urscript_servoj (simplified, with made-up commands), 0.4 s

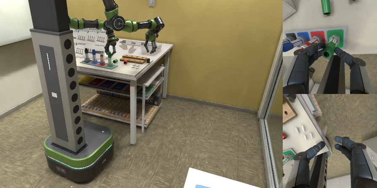R joints 33 12 80 38 -103 76, 483 -405 937, 0 0 -100, -25 -97 0, 24, tips 0 -21 145, 12 20 147, -12 20 147. L joints -41 7 79 23 -74 115, 401 -69 885, 5 24 -97, -20 -95 -25, 22, tips 0 20 145, 12 -19 147, -12 -20 147. Torso joints 807. Base. Camera -1124 -1146 1437, 80 40 -45, 46 -89 2
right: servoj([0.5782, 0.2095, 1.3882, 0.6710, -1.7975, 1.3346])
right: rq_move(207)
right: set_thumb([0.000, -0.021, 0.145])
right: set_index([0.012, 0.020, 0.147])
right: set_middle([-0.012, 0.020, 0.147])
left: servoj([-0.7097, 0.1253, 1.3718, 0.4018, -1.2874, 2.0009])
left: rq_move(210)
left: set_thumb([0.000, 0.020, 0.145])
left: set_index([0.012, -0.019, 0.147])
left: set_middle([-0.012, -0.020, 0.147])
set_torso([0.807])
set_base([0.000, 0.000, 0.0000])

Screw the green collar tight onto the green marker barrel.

right: set_index([0.012, 0.020, 0.146])
left: servoj([-0.7057, 0.1558, 1.3313, 0.3958, -1.7059, 1.0735])
left: rq_move(240)
left: set_thumb([0.000, 0.010, 0.142])
left: set_index([0.012, -0.011, 0.144])
left: set_middle([-0.012, -0.012, 0.144])
set_base([0.000, 0.000, 0.0002])
